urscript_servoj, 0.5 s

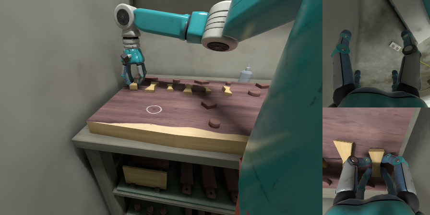R joints 49 53 -33 77 66 -99 33, 526 -409 861, -1 0 -100, 98 -19 -1, 28, tips 0 -20 122, 21 0 123, 0 21 123, -21 0 123. L joints -11 32 -55 56 -162 23 -49, 44 375 378, 0 0 -100, 0 -100 0, 126, tips 0 73 123, 73 0 123, 0 -73 123, -73 0 123. Torso joints 423. Base. Head -52 30. Camera 132 -71 1040, 53 -68 -50, -79 -61 0
servoj([0.8515, 0.9326, -0.5846, 1.3371, 1.1596, -1.7278, 0.5735]) # right
rq_move(199) # right
set_thumb([0.000, -0.020, 0.122]) # right
set_index([0.021, 0.000, 0.123]) # right
set_middle([0.000, 0.021, 0.123]) # right
set_ring([-0.021, 0.000, 0.123]) # right
servoj([-0.1959, 0.5578, -0.9603, 0.9823, -2.8276, 0.4092, -0.8605]) # left
rq_move(0) # left
set_thumb([0.000, 0.073, 0.123]) # left
set_index([0.073, 0.000, 0.123]) # left
set_middle([0.000, -0.073, 0.123]) # left
set_ring([-0.073, 0.000, 0.123]) # left
set_torso([0.423])
set_base([0.000, 0.000, 0.0000])
set_head([-0.9088, 0.5271])

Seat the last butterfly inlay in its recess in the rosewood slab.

servoj([0.8363, 0.9255, -0.5889, 1.3348, 1.1501, -1.7096, 0.5720]) # right
rq_move(229) # right
set_thumb([-0.001, -0.014, 0.119]) # right
set_index([0.015, 0.002, 0.121]) # right
set_middle([-0.005, 0.007, 0.117]) # right
set_ring([-0.006, 0.002, 0.116]) # right
set_base([0.000, 0.000, 0.0001])
